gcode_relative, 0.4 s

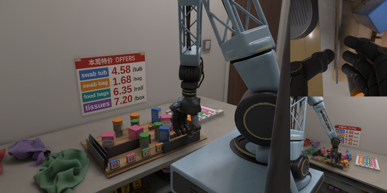R 429 -118 75, 7 -1 -100, 99 -10 7, 14, tips 0 -20 176, 30 18 178, 0 17 178, -30 18 178. Camera -156 552 499, 76 -58 -28, -62 -79 -4

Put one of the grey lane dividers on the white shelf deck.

G91 G1 X-0.6 Y0.2 Z-17.2 A-0.4 B0.2 C0.3 S14.1
